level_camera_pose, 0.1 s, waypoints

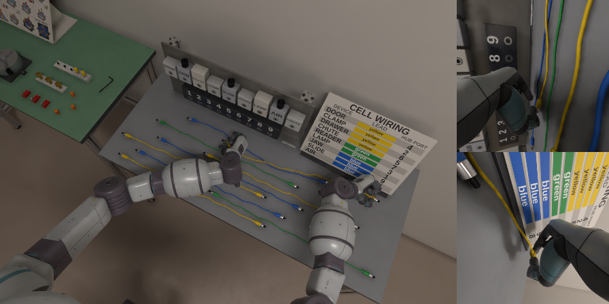R 591 1233 363, 68 61 -41, 57 -7 82, 2, tips 23 42 133, 27 72 135, 9 56 78. L -11 1254 638, -51 62 60, -74 4 -67, 7, tips 24 -39 134, 26 -77 136, 9 -55 93. Base. Camera 1279, 0 91 42, 100 0 0
R648808341568561459557493582002t500500500i500500500m500500500 L497814409449562560426504433007t500500500i500500500m500500500 B500500500

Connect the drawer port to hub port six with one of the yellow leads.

R648808341567562459556493582000t501505498i501494497m500500501 L497816410443561555432503427007m500500501 B501500500
